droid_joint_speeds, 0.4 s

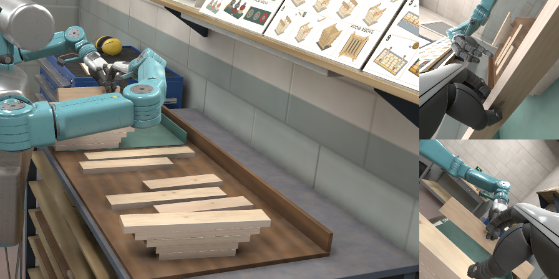R joints 110 3 -82 75 130 -43 -38, 466 204 204, -9 46 -89, -11 88 46, 68, tips 15 5 124, 21 88 126, 5 89 126. L joints 60 84 -31 101 135 -67 -77, 489 348 167, 40 -27 -88, -9 94 -33, 12, tips 15 -30 124, 21 -57 125, 4 -58 125. Torso joints 203. Base. Camera -123 -1660 696, 43 85 -31, 90 -42 10

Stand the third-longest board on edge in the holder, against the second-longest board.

[0.58, -0.34, -0.46, 0.11, -0.19, -0.02, 0.84, 0.29, 0.000, 0.000, 0.000, 0.000, 0.000, 0.000, 0.000, 0.000, 0.000, 0.13, -0.22, -0.04, -0.67, -0.47, -0.70, -0.48, 1.00, 0.000, 0.000, 0.000, 0.000, 0.000, 0.000, 0.000, 0.000, 0.000, 0.000, 0.000, 0.000, 0.000]
